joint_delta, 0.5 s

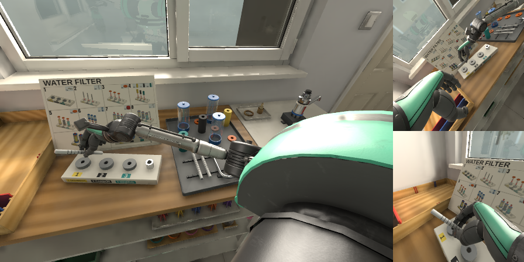R joints 39 35 -41 96 35 -46 61, 610 -88 116, 20 57 -80, 98 -16 13, 6, tips 14 36 124, 23 57 125, 5 57 125, -10 42 56, -22 41 51. L joints -51 124 58 105 118 -47 -16, 496 154 262, -1 -1 -100, -58 81 0, 50, tips 15 -14 124, 21 -79 125, 4 -79 125, -12 -80 122, -27 -82 109. Torso joints 296. Base. Head -45 37. Camera 93 -62 541, 52 -57 -64, -71 -70 5

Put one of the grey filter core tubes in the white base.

R511501505378880655277494t502522491i499490496m500489495r500499500l501499501 L499500500499500501499501t500500500i500500500m500499500l500499500 B500500500
